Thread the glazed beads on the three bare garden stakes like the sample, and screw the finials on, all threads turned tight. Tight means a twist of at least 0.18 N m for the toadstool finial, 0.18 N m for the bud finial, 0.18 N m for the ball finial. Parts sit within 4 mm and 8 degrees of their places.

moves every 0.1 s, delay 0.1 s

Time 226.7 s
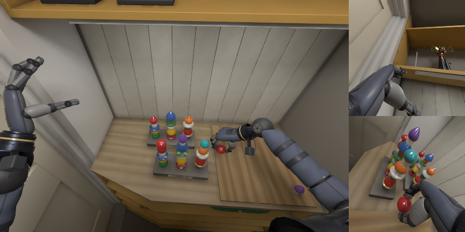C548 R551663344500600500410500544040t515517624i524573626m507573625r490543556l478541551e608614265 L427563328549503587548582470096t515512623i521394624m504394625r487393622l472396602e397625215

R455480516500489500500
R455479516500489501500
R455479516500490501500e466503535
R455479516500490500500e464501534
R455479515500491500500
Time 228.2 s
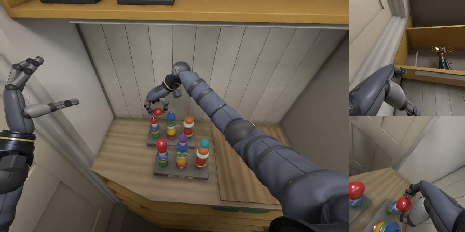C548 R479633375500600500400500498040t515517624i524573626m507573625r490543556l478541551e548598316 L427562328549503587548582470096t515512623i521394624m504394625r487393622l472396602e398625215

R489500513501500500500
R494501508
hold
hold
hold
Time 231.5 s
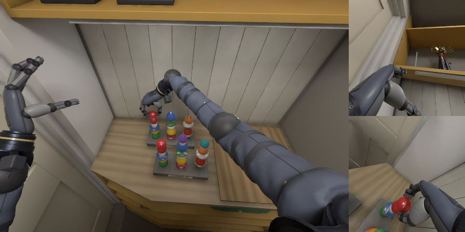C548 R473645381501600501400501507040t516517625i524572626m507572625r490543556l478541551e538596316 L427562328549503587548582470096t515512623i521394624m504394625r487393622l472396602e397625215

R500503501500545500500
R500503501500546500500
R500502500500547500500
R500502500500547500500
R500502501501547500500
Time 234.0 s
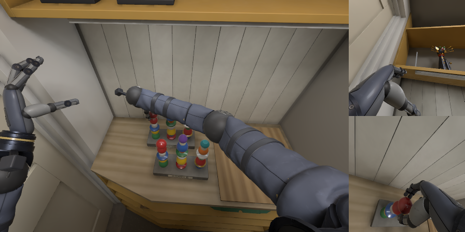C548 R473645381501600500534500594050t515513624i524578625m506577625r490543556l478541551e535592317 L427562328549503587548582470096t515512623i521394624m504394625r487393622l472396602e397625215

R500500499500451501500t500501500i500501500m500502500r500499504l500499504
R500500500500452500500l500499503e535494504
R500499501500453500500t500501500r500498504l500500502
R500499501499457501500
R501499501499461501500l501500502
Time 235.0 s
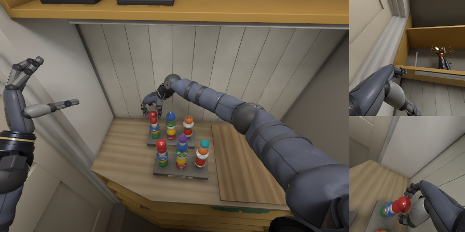C548 R473645381500600500404500529051t515514624i524580625m506580625r490540565l478539558e552589321 L427562328549503587548582470096t515512623i521394624m504394625r487393622l472396602e397625215

R500499500500477500500
R500499500501478500500
R500500499501482500500
R500500499500491500500
hold
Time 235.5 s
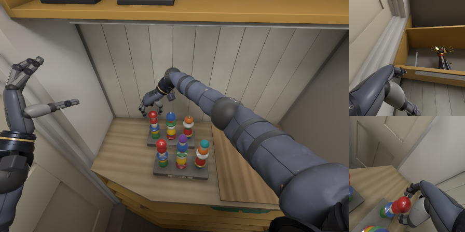C548 R473645381500600500401500486051t515514624i524580625m506580625r490540566l478539559e535583321 L427562328549503587548582470096t515512623i521394624m504394625r487393622l472396602e397625215

hold
hold
hold
Rt500503500i500497500m500497500
R500500500500502500500t500512500i500488500m500489500
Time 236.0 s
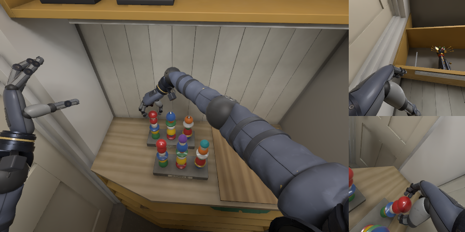C548 R473645381500600500401500484051t515514624i524580625m506580625r490540566l478539559e533582321 L427562328549503587548582470096t515512623i521394624m504394625r487393622l472396602e397625215

R500500500500503500500t500508500i500492500m500491500
R501500500500505500500t500504500i500500499m500500499r500500499
R501500501500514499500t501508498i499500499m500501499r500500497l501500498
R501501501500524499500t502511498i499497499m500499499
R500501499500528500500t502509498r500500497l501500497e539510500
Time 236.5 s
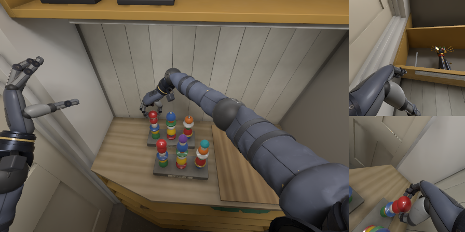C548 R473645381501600500400501496042t514518624i524576625m507575625r490540565l479539559e541585321 L427562328549503587548582470096t515512623i521394624m504394625r487393622l472396602e398625215

R500500499500530501500t501511498i499493499m500495499r500500497
R499501499500533501500r500500497l500500498
R499501500500536500500t501510499i499492499r500500497l500500498e518504497
R499501500500537500500r500500497l500500498
R499501500500537500500i499494499l500501498
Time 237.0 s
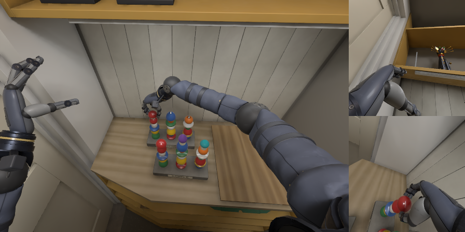C548 R473645381501600500415500553040t514519624i524575625m507574625r490540560l479540555e557589321 L427562328549503587548582470096t515512623i521394624m504394625r487393622l472396602e397625215

R499501500500538500500t503512498r500501497l500501498
R499501500500543500500
R499501500500549500500
R498501501500551500500r499501499l500501499
R498501501500551500500e453499496
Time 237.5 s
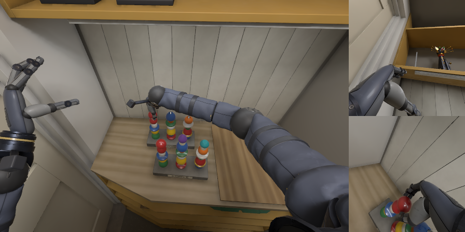C547 R473646381500600500487500599040t514518624i523574625m507574625r490541557l479541552e546593319 L427562328549503587548582470096t515512623i521394624m504394625r487393622l472396602e397625215

R498501501500551499500
R499501501499548499500i500495500r500502499
R499500500499530499500e463489494
R499500500500511499500t506513499i500496500l500500499
hold
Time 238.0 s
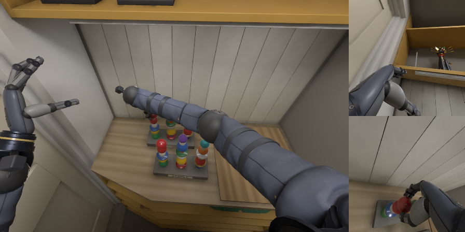C547 R474645381500600500557500582040t513519624i524574625m506574625r490543556l478542551e528590316 L427562328549503587548582470096t515512623i521394624m504394625r487393622l472396602e398625216

hold
R499501501499499500500t504509499
R499500501499494500500t500503500i500499500m500499500e507497504
R499500502499477500500t499499500i500501500m500501500
R500500502499459500500t499498500i500502500m500502500
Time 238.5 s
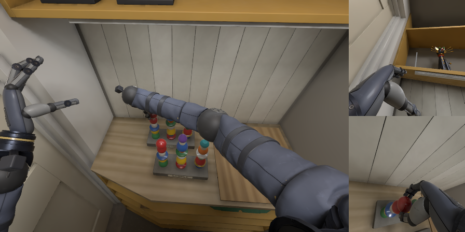C547 R473645381500600501555500583041t514518625i524574625m506574625r490543556l478542551e528589317 L427562328549503587548582470096t515512623i521394624m504394625r487393622l472396602e397625216

R502501500499451500500t500497500i500504500m500503500e552502509
R503501499500449500500t499497500i500504500m500504500
R502500499500448500500t499498499i500503500m500503500
R501500499499449500500t500499500r500499502l500500501e531492504
R500499500499455500500t501500500i500501500r500496504l500499503
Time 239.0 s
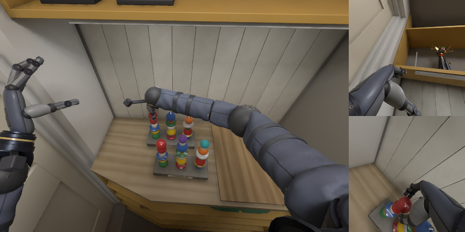C548 R473646381500600500470500595050t513514625i524579625m506579625r490543556l478542551e552590320 L427562328549503587548582470096t515512623i521394624m504394625r487393622l472396602e397625215

R500499502500461501500t502500500r500499505l501498506
R500499502500464501500m500501500r500499503l501499504
R500499501500465501500r500501504l501498503
R500499500499465500500r500500503l501499503
R500500500500467500500r500501503
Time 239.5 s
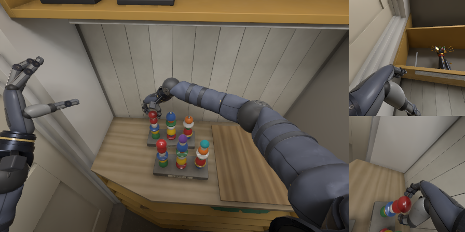C548 R473645381500600500412500548051t515514624i524580625m506580625r490541561l478540556e557587321 L427562328549503587548582470096t515512623i521394624m504394625r487393622l472396602e397625215

R499499500500472500500r500500502
R499500500500476500500r500500502l500500501
R500500500500478500500l500500501
R500500500500478500500r500499501
R500499500501484500500r500499501
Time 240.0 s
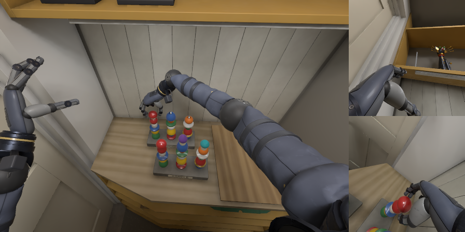C548 R473645381500600499400500498051t515513624i524580625m506580625r490541565l479539559e542585322 L427563328549503587548582470096t515512623i521394624m504394625r487393622l472396602e398625215

R500500499501493500500
hold
R501500500
hold
Rt500501500i500499500
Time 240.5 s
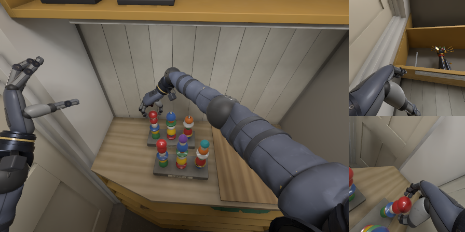C548 R473645381500600500401500484051t515513624i524580625m506580625r490540566l479539559e534582321 L427562328549503587548582470096t515512623i521394624m504394625r487393622l472396602e397625215

Rt500509500i500491500m500491500
R500500500500502500500t500512500i500488500m500489500
R501500500500503500500t500504500i500499500m500496500
R501500500500503500500t501504499i499501499m500503499r500500499
R501500501500510500500t502508498i499498499m500501499r500500497l500501498
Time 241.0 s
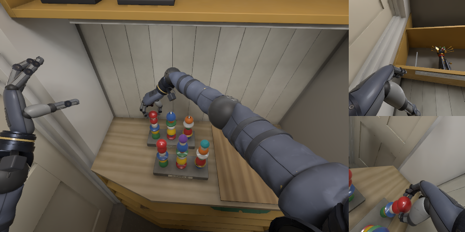C548 R473645381500600500401500486041t514517625i524574626m506574625r490540566l479539559e536583321 L427563328549503587548582470096t515512623i521394624m504394625r487393622l472396602e398625215

R501500501500521500500t502510498i499495499m500498499l501500497
R501500500500527500500t501509499r500500497l501501497e540508502
R500500500500529500500t500510499i499492499m500495500r500500497l501501497
R500500499500531500500r500500497
R500501499500534501500t501511498m500495499r500500497l500500498
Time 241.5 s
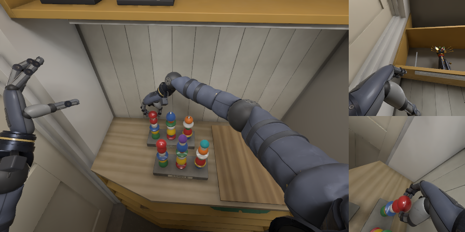C548 R473646381501600500403501524041t515519624i524575625m506575625r490540562l479540556e551586322 L427563328549503587548582470096t515512623i521394624m504394625r487393622l472396602e397625215

R500501500500535501500r500500497l500500498e514502499
R500501500500536500500
R500501500499536500500r500501498l500501498
R500501500499539500500
R500501500500545500500
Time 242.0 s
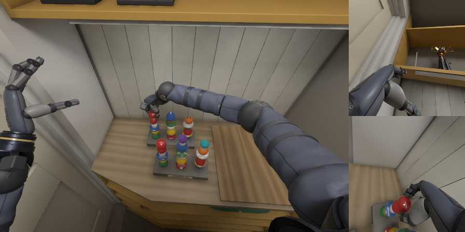C548 R474646381500600500438500578040t514519624i524575625m506574625r490540558l479540553e558587321 L427563328549503587548582470096t515512623i521394624m504394625r487393622l472396602e397625215

R500501500501549500500r499501499l500501499
R499501500500551500500e459504496
R499501500500551499500
R499500500500551499500r500501499
R500500500500542499500
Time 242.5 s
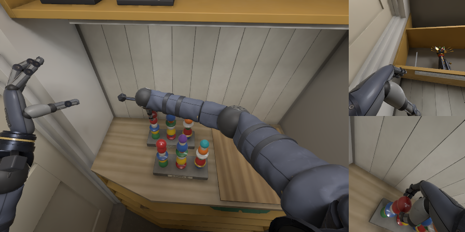C547 R473646381500600500524500597040t514519624i524574625m506574625r490542557l478542551e540590319 L427562328549503587548582470096t515512623i521394624m504394625r487393622l472396602e397625215

R500501500500521499500
hold
hold
hold
R500500500
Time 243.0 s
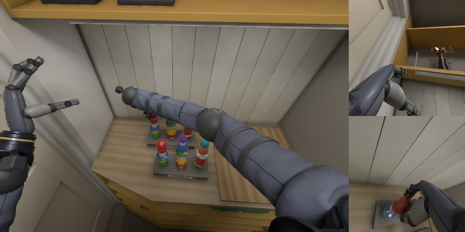C547 R473646381500600501558499582040t514519624i524574625m506574625r490542556l478542551e527589316 L427562328549503587548582470096t515512623i521394624m504394625r487393622l472396602e397625215

Rt503510499i500495499m500497499
Rt501504500i500498500m500499500
R500500501500496500500t500499500i500501500m500501500
R500500501499479501500t500498500i500502500m500502500e526501508
R500500501499460501500t500497500i500503500m500503500
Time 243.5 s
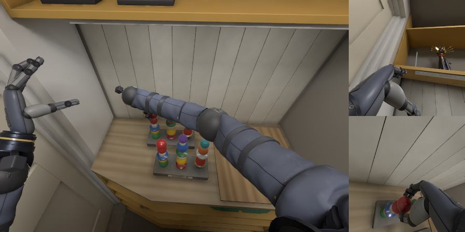C548 R474646381500600500556499583042t514518624i524575625m506574625r490542556l478542551e528589317 L427563328549503587548582470096t515512623i521394624m504394625r487393622l472396602e398625215

R501500501500451500500t500497500i500503500m500503500
R502500500500449500500e549498507
R501499499500449501500
R500499500500449501500i500502500m500501500r500498503l500500502
R499499501500455501500t501500500m500501500r500498506l501498505e521488504
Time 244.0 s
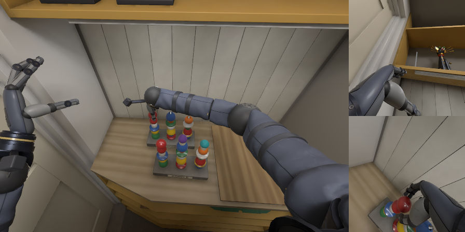C548 R473646381501600500472500596049t514514624i524578625m506578625r490542556l478542551e552589321 L427562328549503587548582470096t515512623i521394624m504394625r487393622l472396602e397625215

R500499501500462501500i500501500r500498506l500499503
R500499501500464501500r500500503l501498505
R500499501500465501500r500500502l500499504
R500499501500466500500r500500502l501499503
R499500500500467500500r500500502l500500502
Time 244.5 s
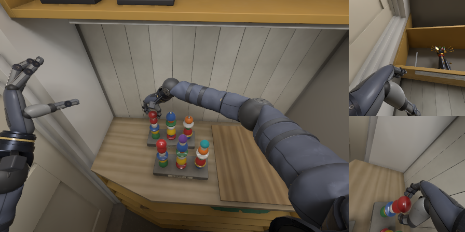C548 R474645381500600500414500551050t515514624i524580625m506579625r490540563l479539558e557585322 L427562328549503587548582470096t515512623i521394624m504394625r487393622l472396602e397625215

R499500500500471500500r500500502
R499500500500475500500m500501500r500500502l500500501
R500499500500478500500
R500500500501479500500
R500500499501482500500
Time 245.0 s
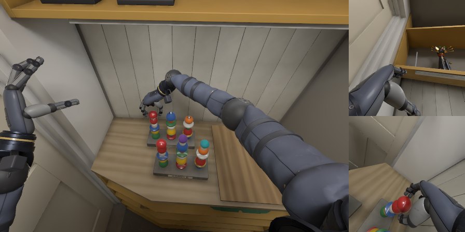C548 R473645381500600499400500501051t515514624i524580625m506580625r490540566l478539560e543585322 L427563328549503587548582470096t515512623i521394624m504394625r487393622l472396602e398625215

R500500499500490500500
R500500500
hold
hold
hold
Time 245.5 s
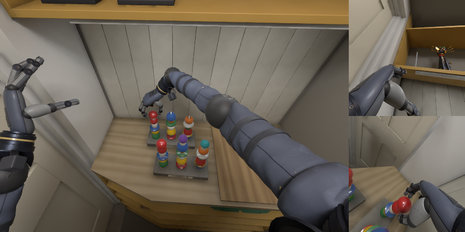C548 R473645381500600500401500484051t515514624i524580625m506580625r490540566l479539560e533581321 L427563328549503587548582470096t515512623i521394624m504394625r487393622l472396602e398625215

hold
hold
R501500500
hold
hold
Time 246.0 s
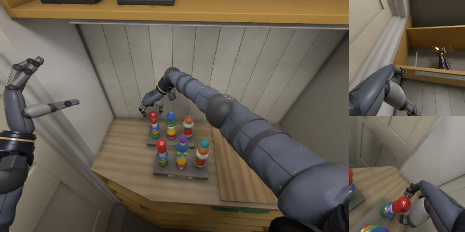C548 R474645381500600500401500484051t515514624i524580625m506580625r490540566l479539560e533581321 L427563328549503587548582470096t515512623i521394624m504394625r487393622l472396602e398625215

hold
R500500500500501500500t500503500i500497500m500498500
R499500499500502500500t500511500i500489500m500490500
R500500499500503500500t500511500i500489500m500489500
R500500500500505500500t500501500i499500500m500501500
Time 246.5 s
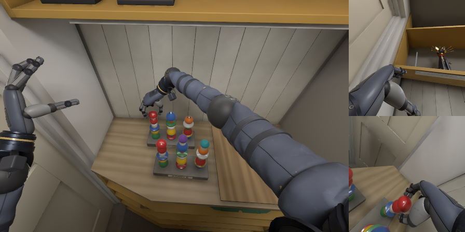C548 R474645381500600500401500485044t515517624i524576626m506577625r490540566l479539560e535582321 L427563328549503587548582470096t515512623i521394624m504394625r487393622l472396602e398625215

R501500501500514500500t501506499i499500499m500502499r500500499l500500499
R501501501500524500500t502511498i499497499m500499499r500500497l501500497e540509503
R501500500500528500500m500497499
R501500499500529500500t501511498i499492499m500495499r500500497l501501497
R500501499500532501500r500500497l501500497
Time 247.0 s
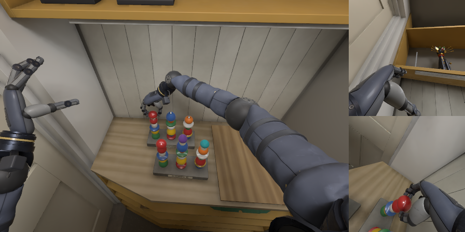C548 R474645381501600500402501517041t515520624i524576626m507575625r490540563l479539557e550585322 L427562328549503587548582470096t515512623i521394624m504394625r487393622l472396602e397625215

R499501499500533501500m500495499l500500498
R500501500500534500500r500500497l500500498e510500499
R500501500500535500500t502511498l500500498
R500501500500535500500r500501497l500501498
R500501500499539500500
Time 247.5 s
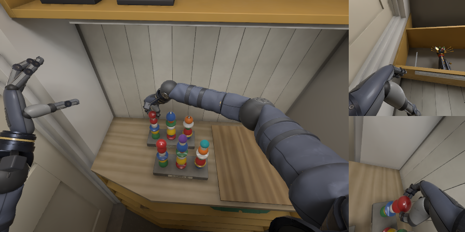C548 R474646381500600500430500572040t514520624i524575625m507574625r490540559l479540554e558585322 L427562328549503587548582470096t515512623i521394624m504394625r487393622l472396602e397625215

R500501500499546500500
R499501500500550500500r500501499l500501498
R499501500500551499500e458503496
R500500500500551499500
R500500501500551499500t503512498r499501499
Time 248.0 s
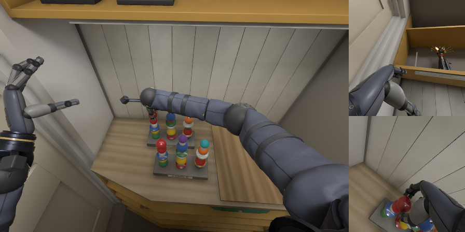C547 R474646381499600500508500600040t514519624i524575625m507574625r490541557l478541551e545588321 L427562328549503587548582470096t515512623i521394624m504394625r487393622l472396602e397625215

R500501500500538499500
R500500499500517499500
hold
hold
Rt504512498i499494499r500501500
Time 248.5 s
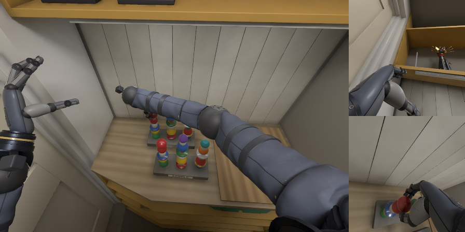C548 R474645380500600501558500582040t514519624i524574625m506574625r490542556l478541551e528588317 L427562328549503587548582470096t515512623i521394624m504394625r487393622l472396602e397625215

R500500501t501506500i500497500m500499500
R500500501500495500500t499500500i500501500m500501500r500499500
R500500501500477500500t499499500i500502500m500502500r500499500e529500508
R501500501499458500500t500497500i500503500m500503500
R502500501499451500500t500496500i500504500m500503500
